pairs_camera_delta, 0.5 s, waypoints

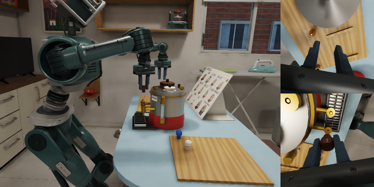R 19 -33 1133, -2 97 24, -92 7 -39, 26. L 152 -110 1459, -2 97 23, 80 15 -58, 31. Base. Camera 428, 2 -97 -24

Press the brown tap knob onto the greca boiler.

R: position x=-4 y=+20 z=+10 rotation rx=+0.2 ry=-0.1 rz=-0.2 grip=-9 | L: position x=+0 y=+0 z=+0 rotation rx=+0.1 ry=+0.1 rz=+0.0 | base forward=+0 left=+0 turn_left=+0.0
